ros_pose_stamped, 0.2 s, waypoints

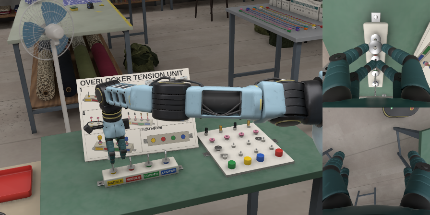R 361 -307 279, 0 0 -100, 0 100 0, 112, tips 19 -66 131, 19 66 131, -19 66 131, -19 -66 131. L 286 700 96, 0 0 -100, 96 29 0, 21, tips 19 17 131, 19 -20 131, -19 -6 131, -19 6 130. Base. Camera -801 492 770, 90 5 -42, 3 -100 -5
right_pose: {position: {x: 0.3606, y: -0.3068, z: 0.2793}, orientation: {x: 0.000, y: -1.000, z: 0.000, w: 0.001}}
right_gripper: {position: 0.1117}
right_thumb: {thumb_x: 0.0186, thumb_y: -0.0659, thumb_z: 0.1312}
right_index: {index_x: 0.0186, index_y: 0.0657, index_z: 0.1312}
right_middle: {middle_x: -0.0186, middle_y: 0.0657, middle_z: 0.1312}
right_ring: {ring_x: -0.0186, ring_y: -0.0657, ring_z: 0.1312}
left_pose: {position: {x: 0.2859, y: 0.7004, z: 0.0962}, orientation: {x: -0.598, y: -0.802, z: 0.002, w: 0.001}}
left_gripper: {position: 0.0207}
left_thumb: {thumb_x: 0.0186, thumb_y: 0.0165, thumb_z: 0.1313}
left_index: {index_x: 0.0186, index_y: -0.0204, index_z: 0.1310}
left_middle: {middle_x: -0.0186, middle_y: -0.0061, middle_z: 0.1305}
left_ring: {ring_x: -0.0186, ring_y: 0.0064, ring_z: 0.1305}
base: {forward: 0.0000, left: 0.0000, turn_left: 0.000}

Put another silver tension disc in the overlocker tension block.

right_pose: {position: {x: 0.3606, y: -0.3066, z: 0.2793}, orientation: {x: 0.000, y: -1.000, z: -0.001, w: 0.000}}
left_pose: {position: {x: 0.2864, y: 0.7005, z: 0.0891}, orientation: {x: -0.596, y: -0.803, z: 0.001, w: 0.003}}
left_gripper: {position: 0.0071}
left_thumb: {thumb_x: 0.0186, thumb_y: 0.0113, thumb_z: 0.1293}
left_index: {index_x: 0.0186, index_y: -0.0124, index_z: 0.1289}
left_middle: {middle_x: -0.0186, middle_y: -0.0005, middle_z: 0.1282}
left_ring: {ring_x: -0.0186, ring_y: 0.0007, ring_z: 0.1281}
base: {forward: -0.0001, left: 0.0001, turn_left: 0.000}
